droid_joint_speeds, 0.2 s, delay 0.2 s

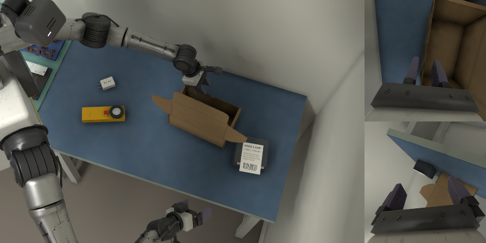R joints -15 64 -20 104 -11 -12 28, 441 -449 115, 85 16 -51, -47 66 -59, 94. L joints 57 2 -66 48 57 -54 -12, 667 -44 128, 30 -38 -88, -78 -62 0, 30. Torso joints 479. Base. Camera 185 -723 1780, 20 33 -92, 90 -43 4

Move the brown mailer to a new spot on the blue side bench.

[0.01, 0.00, 0.00, 0.00, 0.00, 0.00, 0.00, 0.00, -0.06, -0.20, 0.05, -0.51, 0.09, 0.23, -0.33, 0.68, 0.000, 0.000, 0.000, 0.00]
